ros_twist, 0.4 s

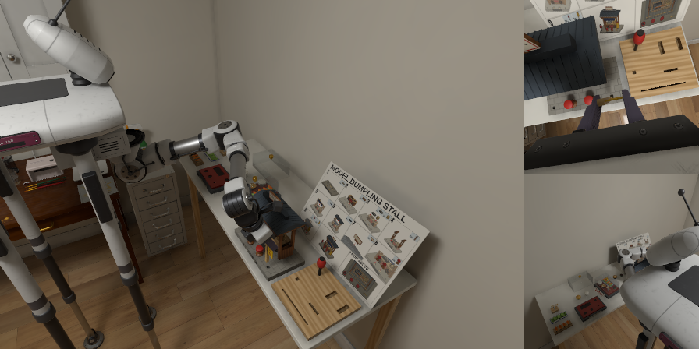R 525 -471 157, 47 -2 -88, -3 -100 0, 37. Base. Camera 149 -1020 862, 44 70 -56, 85 -53 1

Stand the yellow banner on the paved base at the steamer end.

twist: {linear: {x: 0.010, y: 0.000, z: -0.034}, angular: {x: 0.00, y: 0.00, z: 0.00}}
gripper: {position: 0.027}
cmd_vel: {linear: {x: 0.000, y: 0.000}, angular: {z: 0.000}}
